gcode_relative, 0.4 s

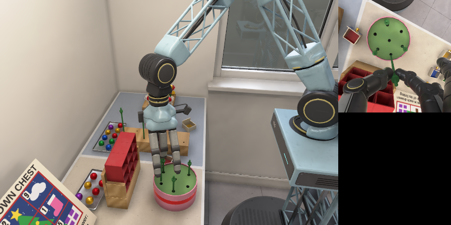R 594 217 235, -4 10 -99, -38 92 10, 0, tips 0 -14 175, 30 94 177, 0 10 178, -30 94 176. Base. Camera 473 820 786, 13 -83 -54, -99 -16 0

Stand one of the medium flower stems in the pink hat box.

G91 G1 X-0.8 Y0.1 Z-16.4
